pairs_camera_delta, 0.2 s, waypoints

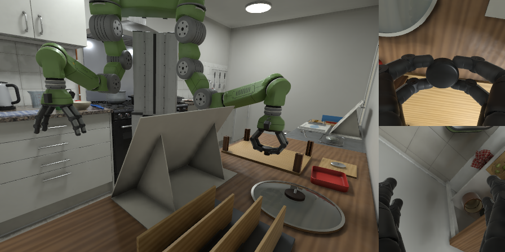R -470 15 696, -4 97 22, 100 5 -1, 126, tips 18 -74 147, 18 74 147, -18 74 147, -18 -74 147. L 303 104 741, -4 98 21, -82 -15 55, 23, tips 18 20 129, 18 -18 129, -18 -18 129, -18 19 129. Base. Camera 1192, 4 -97 -22

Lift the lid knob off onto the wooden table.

R: position x=+0 y=+0 z=+0 rotation rx=+0.0 ry=+0.0 rz=-0.1 | L: position x=-3 y=+35 z=+23 rotation rx=+0.6 ry=+0.0 rz=+0.1 grip=-15 thumb thumb_x=+0 thumb_y=-8 thumb_z=-4 index index_x=-1 index_y=+15 index_z=-8 middle middle_x=-1 middle_y=+14 middle_z=-7 ring ring_x=-1 ring_y=-16 ring_z=-9 | base forward=+0 left=+0 turn_left=+0.0
